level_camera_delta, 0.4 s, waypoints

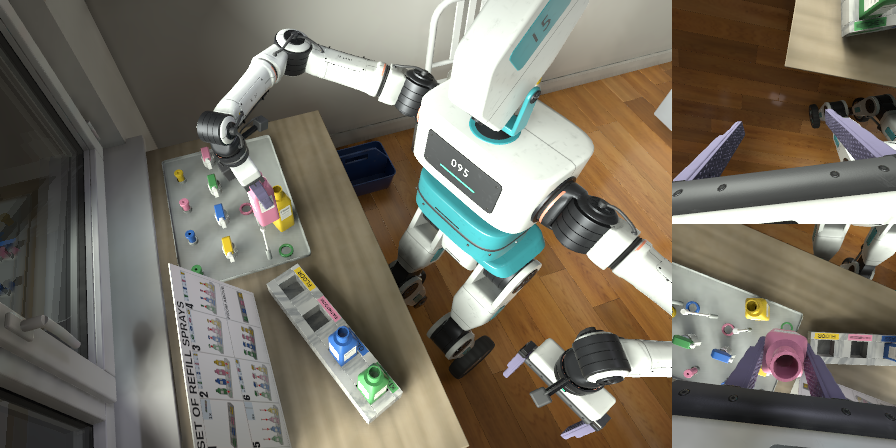R -202 885 688, 18 98 11, 52 0 -85, 54. L 366 915 207, 0 100 0, -60 0 80, 128. Base. Camera 1168, -2 83 56, 100 2 0

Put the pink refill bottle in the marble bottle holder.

R562502367499494501490 L500500500500500500500 B500500500
